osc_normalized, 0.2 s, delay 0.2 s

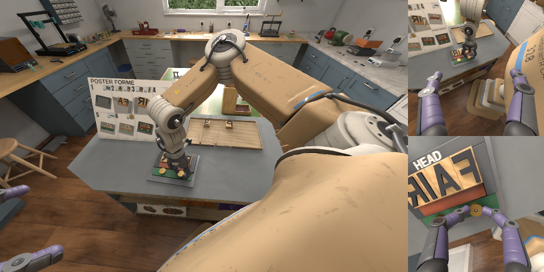R 344 -163 32, 0 0 -100, -96 -28 0, 19, tips 0 -18 146, 0 18 146. L 262 88 346, 13 -77 -63, -95 -28 16, 126, tips 0 75 146, 0 -74 147. Base. Head -42 47. Camera 80 -52 546, 51 -46 -73, -67 -74 0

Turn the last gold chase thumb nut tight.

[-0.001, -0.001, 0.015, 0.000, 0.000, 0.000, 0.67, 0.000, -0.093, 0.033, 0.000, 0.129, 0.048, 0.000, 0.000, 0.000, 0.000, 0.000, 0.000, -1.00, 0.000, 0.000, 0.000, 0.000, 0.000, 0.000, 0.000, 0.000, 0.000, 0.000, 0.000]
